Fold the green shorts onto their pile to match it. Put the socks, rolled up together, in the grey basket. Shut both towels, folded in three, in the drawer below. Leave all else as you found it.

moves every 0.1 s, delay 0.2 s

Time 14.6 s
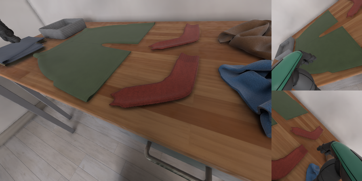C549 R537504295500600500522499598096t515488623i521606624m504606625r487607622l472604602e603491236 L420514299499600500477499403096t515512623i521394624m504394625r487393622l472396602e371525235 E515522

hold
R500498499 L500498499
R500494498e499498501 L500494499e500497501
R500488498501500500500e499494501 L500489498501500500500e500492500
R499484498e499489500 L499485498e499486498
R499481498e498483497 L499481498e499480495
R500479498e497481496 L500479498e499477496
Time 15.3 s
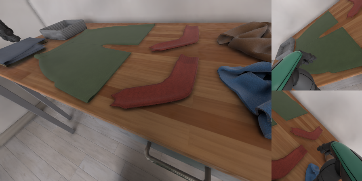C548 R537504295500600501522499598096t515488623i521606624m504606625r487607622l472604602e603492237 L420514300499600500477500403096t515512623i521394624m504394625r487393622l472396602e371526236 E515522

R500476499e496481497 L500476499500500500500e500476500
R500478500e497481497 L500477500e499478499
R500479499e498479495 L500479500e499476495
R500478499501500499500e498477493 L500478499e498473492
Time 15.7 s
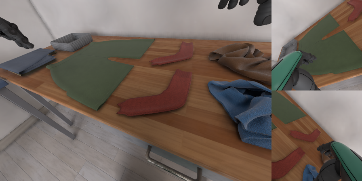C545 R539506300500600501523499597096t515488623i521606624m504606625r487607622l472604602e603496241 L422517305499600501476500403096t515512623i521394624m504394625r487393622l472396602e372528242 E515522

R500479499e498477493 L500478499e498473492
R500480500e498478493 L500480500e498475493
R500481501e498478493 L500481501e498476493
R500480500e498479493 L500480500e498476494
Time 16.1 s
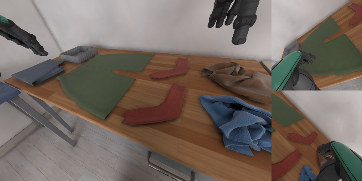C540 R541512307501600502523498597096t515488623i521606624m504606625r487607622l472604602e603500245 L424522313500600501475501403096t515512623i521394624m504394625r487393622l472396602e373530247 E515522

R500480499e498480494 L500479499e499476495
R500482500e498481494 L500482500e499478494
R500483500e498481495 L500482500e499478495
R501482500e498481495 L500482500e499478495
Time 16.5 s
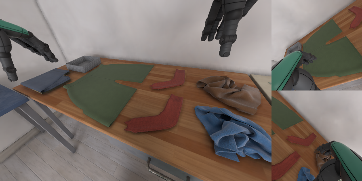C538 R542515311501600502523498597096t515488623i521606624m504606625r487607622l472604602e603503247 L425525318500600500475500403096t515512623i521394624m504394625r487393622l472396602e374533251 E515522

R501481500e498480494 L500480500e499477495
R500483500e498481495 L500482500e499477494
R500483500e498481495 L500483500e499477494
R500480500e497479495 L500480500e499476495
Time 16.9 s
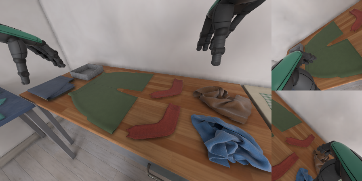C535 R544518316501600502524498597096t515488623i521606624m504606625r487607622l472604602e603506249 L427528323500600501474501403096t515512623i521394624m504394625r487393622l472396602e374534254 E515522

R500481500e497480495 L500481500e499477495
R500482500e497481496 L501482500e499477495
R500483500e498481496 L501483501e499477495
R500481500e497479495 L500480501e499476496
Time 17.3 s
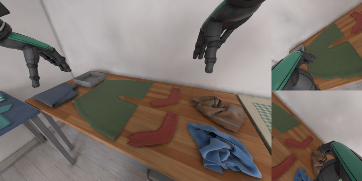C532 R545521322501600502524498597096t515488623i521606624m504606625r487607622l472604602e603508252 L429531329500600501474501403096t515512623i521394624m504394625r487393622l472396602e375534257 E515522

R501481500e497480496 L500480500e499476496
R501480500e497481496 L500481500e499476496
R500481500e497480496 L500482500e499476496
R500481501499500500500e497480497 L500481500e499475496
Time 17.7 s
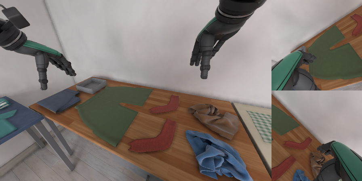C529 R547524326501600502524498597096t515488623i521606624m504606625r487607622l472604602e603510254 L430534334500600501474501403096t515512623i521394624m504394625r487393622l472396602e376533260 E515522

R500480501e497479497 L500479500e499474496
R500479500e497478496 L500478501500500500500e500472496
R500479500e498478496 L500478500e500472496
R501478501e497479497 L500477500e499471496
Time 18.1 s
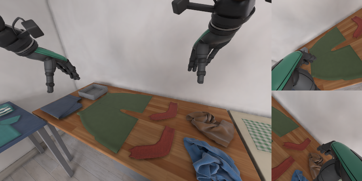C527 R548526331501600501524499597096t515488623i521606624m504606625r487607622l472604602e603511257 L431536338500600501474500403096t515512623i521394624m504394625r487393622l472396602e377533263 E515522

R501480501e498479497 L500480501e499472496
R500484501e499480496 L500483501e499475495
R500488501e500485497 L500488500e499480496
R500492500e500492499 L500491500500500500500
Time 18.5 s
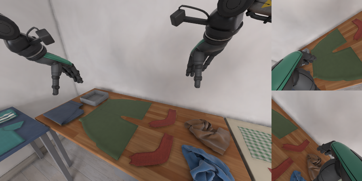C525 R549528334501600501524499597096t515488623i521606624m504606625r487607622l472604602e603514259 L432538342500600500474500404096t515512623i521394624m504394625r487393622l472396602e378534265 E515522

R501496500
L500499501
hold
hold
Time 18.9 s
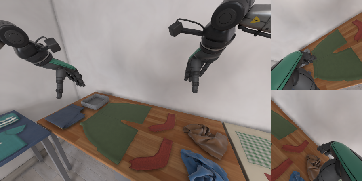C525 R550531337501600501524499597096t515488623i521606624m504606625r487607622l472604602e604516261 L433541344500600500474500404096t515512623i521394624m504394625r487393622l472396602e378535266 E515522

hold
hold
E492509
E471532
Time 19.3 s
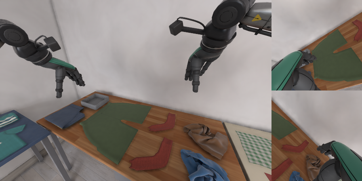C525 R550530337501600501524499597096t515488623i521606624m504606625r487607622l472604602e603516261 L433540344500600500474500404096t515512623i521394624m504394625r487393622l472396602e378534266 E515522

E444563
E423587
E419593
E435574
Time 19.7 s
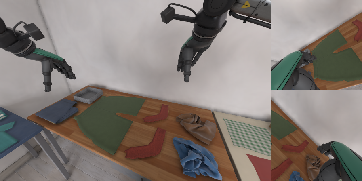C531 R539528342501600501515499599096t515488623i521606624m504606625r487607622l472604602e600514271 L422538338500600500483500401096t515512623i521394624m504394625r487393622l472396602e375532254 E509528

R500499500499500500500
hold
hold
hold
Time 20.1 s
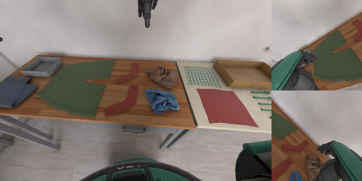C551 R503521352501600500485500599096t515488623i521606624m504606625r487607622l472604602e582506303 L392530314500600500513500401096t515512623i521394624m504394625r487393622l472396602e372524220 E492548

hold
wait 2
E506500
E526498
E556495
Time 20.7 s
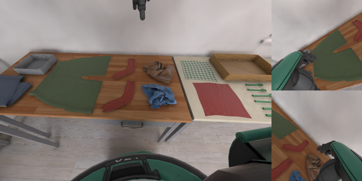C551 R502520352500600500484500599096t515488623i521606624m504606625r487607622l472604602e581506304 L392530313500600500514500401096t515512623i521394624m504394625r487393622l472396602e372524219 E492549

E591492
E620489
E639488
E645487
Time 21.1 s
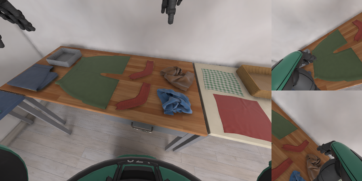C550 R532521347501600500509500600096t515488623i521606624m504606625r487607622l472604602e597506281 L415530337500600500489500401096t515512623i521394624m504394625r487393622l472396602e373525251 E506547

E638488
E618489
E588492
E552495
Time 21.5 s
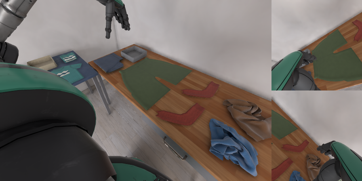C546 R592522308501600500564500577096t515488623i521606624m504606625r487607622l472604602e608508217 L490532365500600500435500424096t515512623i521394624m504394625r487393622l472396602e407526318 E540544

hold
hold
hold
hold
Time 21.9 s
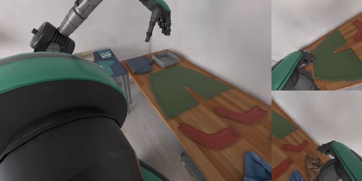C544 R608523283500600500580500560096t515488623i521606624m504606625r487607622l472604602e602508191 L523532363500600500419500442096t515512623i521394624m504394625r487393622l472396602e431526337 E554543

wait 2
E497501
E480504
E451509
E416515
E388520
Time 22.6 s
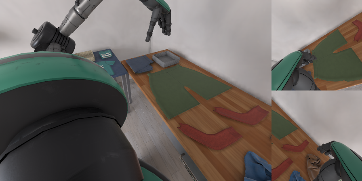C545 R606522288500600500578500563096t515488623i521606624m504606625r487607622l472604602e603508195 L518532364500600500421500439096t515512623i521394624m504394625r487393622l472396602e426526335 E552543

E372522
E373522
E390519
E421514
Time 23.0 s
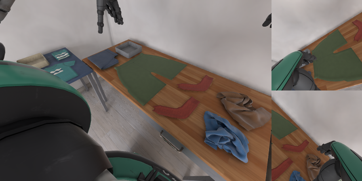C550 R576521325501600500548500588096t515488623i521606624m504606625r487607622l472604602e609507238 L465531362500600500450500413096t515512623i521394624m504394625r487393622l472396602e392525300 E530547

hold
hold
hold
hold
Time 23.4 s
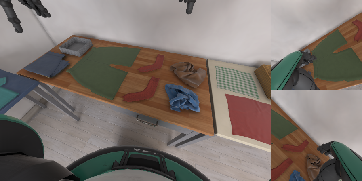C554 R534519348501600500511500599096t515488623i521606624m504606625r487607622l472604602e598505280 L417529340500600500487500401096t515512623i521394624m504394625r487393622l472396602e374523254 E507551

hold
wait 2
B501501500
B502506500
B505513499
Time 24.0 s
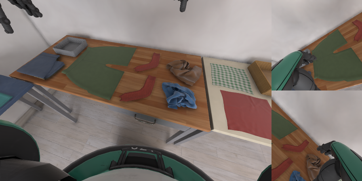C554 R531519349500600500509500600096t515488623i521606624m504606625r487607622l472604602e596505283 L415529338499600500489500401096t515512623i521394624m504394625r487393622l472396602e373523252 E506552

B508521498
L496502502 B511529498
L496502502499500500500 B514536497
B517542497
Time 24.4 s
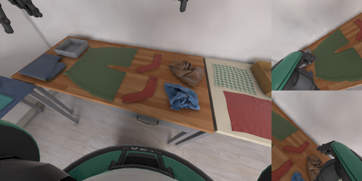C554 R531519349500600500509500600096t515488623i521606624m504606625r487607622l472604602e596505283 L415529338499600500489500401096t515512623i521394624m504394625r487393622l472396602e372523252 E506552

R498500501 B519547496
B521552496
B523557495
B524561495
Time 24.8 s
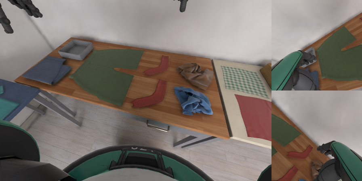C554 R531519349500600500509500600096t515488623i521606624m504606625r487607622l472604602e599505281 L415529338499600500489499401096t515512623i521394624m504394625r487393622l472396602e375523250 E506552

B525564495
B526566495
B527567495
B527568495
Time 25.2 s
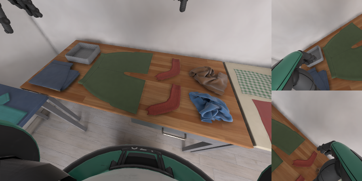C554 R531519349501600500509500600096t515488623i521606624m504606625r487607622l472604602e596505283 L415529338499600500489499401096t515512623i521394624m504394625r487393622l472396602e373523252 E506552

B527567495
B526565495
B525562495
B523559495
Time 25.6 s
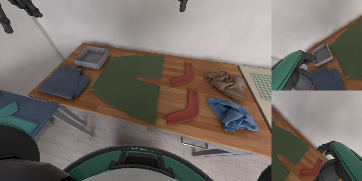C554 R531519349501600500509500600096t515488623i521606624m504606625r487607622l472604602e597505282 L415529338499600499489499401096t515512623i521394624m504394625r487393622l472396602e374523251 E506552

B522555496
B520551496
B518545497
B515538497
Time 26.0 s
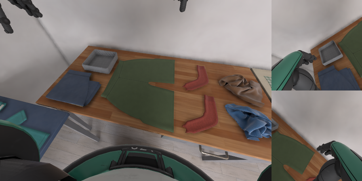C554 R531519349501600500509500600096t515488623i521606624m504606625r487607622l472604602e597505282 L415529338499600499489499401096t515512623i521394624m504394625r487393622l472396602e374523251 E506552

B512532498
B509525498
L503498498 B507517498
B504509499
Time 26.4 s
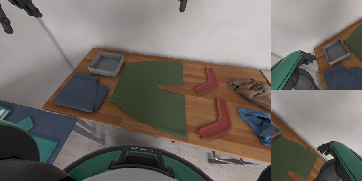C554 R531519349501600500509500600096t515488623i521606624m504606625r487607622l472604602e597505282 L415529338499600499489499401096t515512623i521394624m504394625r487393622l472396602e374523251 E506552

hold
hold
hold
hold
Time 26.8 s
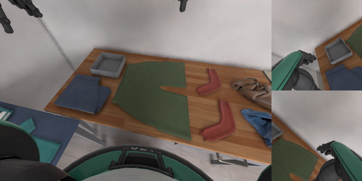C554 R531519349501600500509500600096t515488623i521606624m504606625r487607622l472604602e596505282 L415529338499600499489499401096t515512623i521394624m504394625r487393622l472396602e373523251 E506552

hold
hold
hold
hold
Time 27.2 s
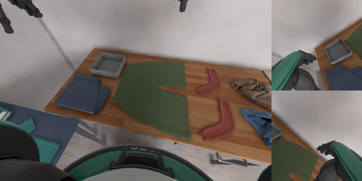C554 R531519349501600500509500600096t515488623i521606624m504606625r487607622l472604602e597505282 L415529338499600499489499401096t515512623i521394624m504394625r487393622l472396602e373523251 E506552

hold
R500503500 L500502500
R500508501e500510502 L500508501e500508501
R500514501e500518504 L500514501e500515502
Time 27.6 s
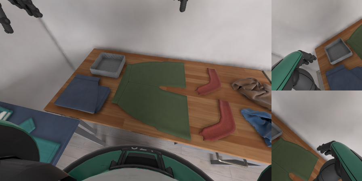C554 R531519349500600500509500600096t515488623i521606624m504606625r487607622l472604602e596505283 L415529338499600500489499401096t515512623i521394624m504394625r487393622l472396602e373523252 E506552

R500520501e500524506 L500519501e500522503
R500522501e501524505 L500522501e500525503
R500524501499500500500e502523505 L500525500499500500500e500527504
R500523500e502523505 L500523500e500527505
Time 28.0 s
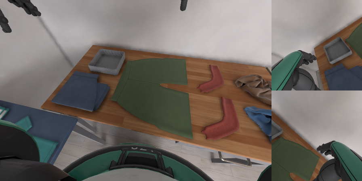C555 R531520347500600500509500600096t515488623i521606624m504606625r487607622l472604602e597505282 L415530336499600499489499401096t515512623i521394624m504394625r487393622l472396602e373522250 E506552

R500523500e502525506 L500523500e500529506
R500522500e502525506 L500521500e500529506
R500521500e502524506 L500521501e500528506
R500519500e501523506 L500520500e501527506
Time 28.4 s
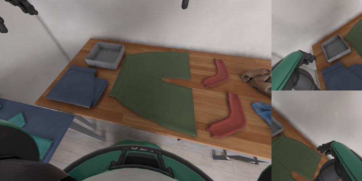C557 R531521344500600499509501600096t515488623i521606624m504606625r487607622l472604602e597507281 L414530333499600499490499401096t515512623i521394624m504394625r487393622l472396602e373526249 E506552

R500520500e501524507 L501520500e501528507
R500521500e501525507 L501521500e501529508
R500523500e502527508 L500523500e501532508
R500521500e501525508 L500522500e501531508
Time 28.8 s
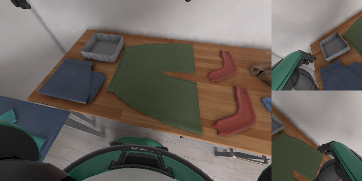C560 R530519340500600499509501600096t515488623i521606624m504606625r487607622l472604602e598505280 L414529329499600499490499401096t515512623i521394624m504394625r487393622l472396602e372526248 E506552

R500521500e501525508 L500521500e501531509
R500522500e501526508 L500522499e501532510
R500522500e501526509 L500523499e501532510
R500521500e501526509 L500522500e502532511
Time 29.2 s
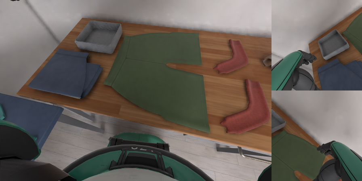C563 R530517335500600499509501600096t515488623i521606624m504606625r487607622l472604602e598506279 L413526324499600499490499401096t515512623i521394624m504394625r487393622l472396602e372531247 E506552

R500520499e501525509 L500520500e502530511
R500518499e501524508 L500518499e502527511
R500516498e500522509 L500517498e501526510
R499512498e499521510 L500512498e501522510
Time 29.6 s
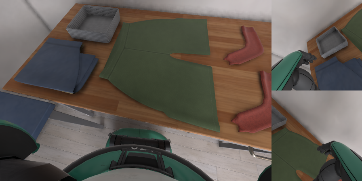C566 R529514330500600500509500600096t515488623i521606624m504606625r487607622l472604602e598505277 L413524318499600499490499401096t515512623i521394624m504394625r487393622l472396602e373532246 E506552

R499506498500500500500e498514507 L500506499e500514507
R500500498501500500500 L500500498
L500500498500500500500
hold
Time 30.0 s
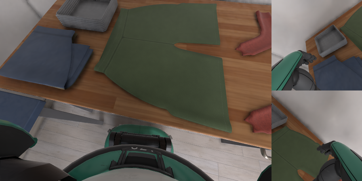C568 R529509325500600500509500600096t515488623i521606624m504606625r487607622l472604602e597503276 L412518314499600499490499401096t515512623i521394624m504394625r487393622l472396602e373530244 E506552

L500502500
hold
R500501501 B501500500
B507499500
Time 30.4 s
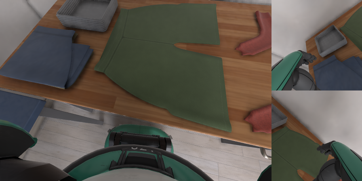C568 R529509325500600500508499600096t515488623i521606624m504606625r487607622l472604602e597503276 L412519314499600499490499401096t515512623i521394624m504394625r487393622l472396602e373531245 E506552

B515498500
L501501503500500500500 B521498500
B523497500
L500501501 B519497500
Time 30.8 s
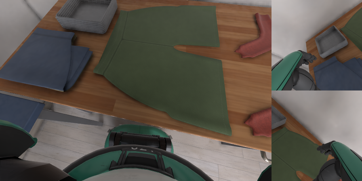C568 R529509325500600501508499600096t515488623i521606624m504606625r487607622l472604602e597503277 L412519314499600500490500401096t515512623i521394624m504394625r487393622l472396602e373531245 E506552

B510499500
hold
hold
hold
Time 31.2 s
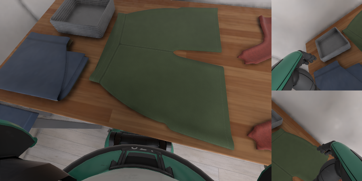C568 R529509325500600500509500600096t515488623i521606624m504606625r487607622l472604602e597503276 L412519314499600499490499401096t515512623i521394624m504394625r487393622l472396602e372531245 E506552

hold
hold
hold
hold
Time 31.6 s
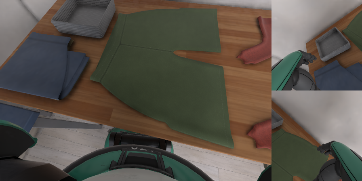C568 R529509325500600500508500600096t515488623i521606624m504606625r487607622l472604602e597503276 L412519314499600499490499401096t515512623i521394624m504394625r487393622l472396602e373531245 E506552

hold
hold
hold
L500500501
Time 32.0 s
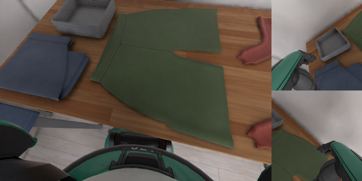C568 R529509325500600500508500600096t515488623i521606624m504606625r487607622l472604602e597503276 L412519314499600500490499401096t515512623i521394624m504394625r487393622l472396602e373531245 E506552

L498501503500499498500
L497504507500498496500
L496508512499496493500e503513507
L495512517498495491500e505517512
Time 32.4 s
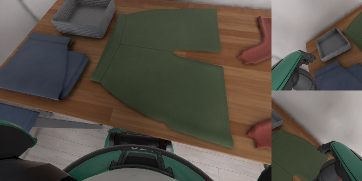C568 R529509325500600500508500600096t515488623i521606624m504606625r487607622l472604602e597503276 L412520316502600499491500400096t515512623i521394624m504394625r487393622l472396602e373532245 E506552

L496515522498495490500e506520513
L499519526498495488500e508521515
L503522531497494487500e511522520
L509525536496495488500e515523526
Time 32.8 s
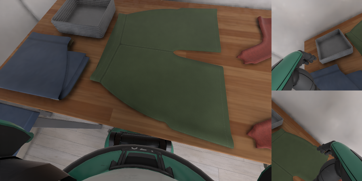C568 R529509325500600500509500600096t515488623i521606624m504606625r487607622l472604602e597503276 L411525323515599497498498400096t515512623i521394624m504394625r487393622l472396602e374537249 E506552

R500499500 L518526540495496489500e519521530
L528527542495497490500e522518534
L538526543495498492500e526515536
L547525544495499495500
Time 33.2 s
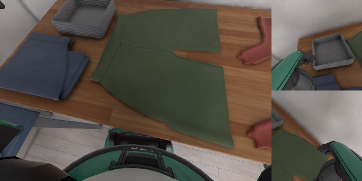C568 R529509325501600501509499600096t515488623i521606624m504606625r487607622l472604602e597503276 L419537341535593491504489401096t515512623i521394624m504394625r487393622l472396602e383548264 E506552

L555520543496500498500
L562517539497501501500e534498539
L566512535498501504500e535491537
L567507530500502507500e536486535
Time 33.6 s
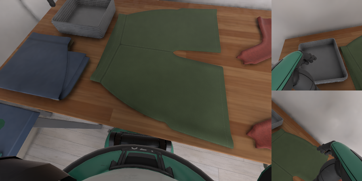C568 R529509326501600500509500600096t515488623i521606624m504606625r487607622l472604602e597503276 L438545356539591484503482402096t515512623i521394624m504394625r487393622l472396602e393550277 E506552

L565503525503502509500e536482531
L560500521505501511500e535479526
L553496517506501512500e534477522
L547494514507501513500e531477518
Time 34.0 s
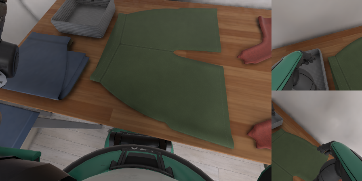C568 R529509325501600500509500600096t515488623i521606624m504606625r487607622l472604602e597503276 L465548369528595483502482402096t515512623i521394624m504394625r487393622l472396602e409544292 E506552

L540493511508500512500e528478515
L532492509508500511500e523480510
L524491507507500509500e519482507
L517492505506499507500e515486505
